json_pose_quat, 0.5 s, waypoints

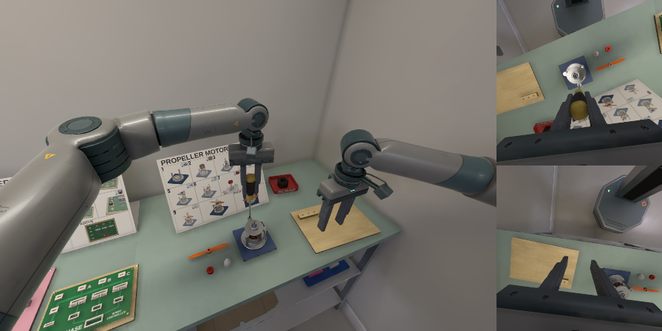R 468 -343 188, 0 0 -100, -17 99 0, 56. L 617 -126 230, 0 1 -100, 6 100 1, 29. Base. Camera 143 -21 667, 80 -17 -57, -20 -98 0
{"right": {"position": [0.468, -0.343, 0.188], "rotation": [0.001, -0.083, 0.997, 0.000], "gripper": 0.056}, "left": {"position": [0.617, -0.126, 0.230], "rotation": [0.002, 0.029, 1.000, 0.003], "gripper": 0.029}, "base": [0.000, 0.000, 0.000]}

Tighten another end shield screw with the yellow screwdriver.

{"left": {"position": [0.616, -0.127, 0.234], "rotation": [0.000, -0.425, 0.905, 0.001], "gripper": 0.019}}
